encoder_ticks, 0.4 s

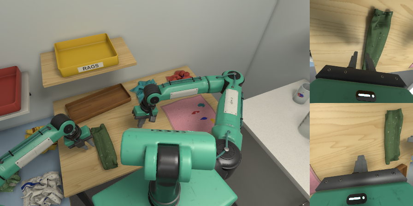R joints 90 53 -89 126 93 -72 -98, 469 -143 87, 5 32 -95, 15 93 32, 0. L joints 86 44 -88 115 94 -77 61, 508 113 60, -5 -27 -96, -15 -95 27, 24. Torso joints 620. Base. Camera -78 112 921, 57 -36 -74, -53 -85 1
3076,2652,1031,3483,3108,1231,931,0,3024,2544,1051,3351,3123,1172,2742,24,620,0,0,2048

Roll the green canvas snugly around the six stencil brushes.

3074,2517,1022,3439,3065,1239,1026,0,3005,2578,1065,3351,3142,1202,2703,24,620,0,0,2048
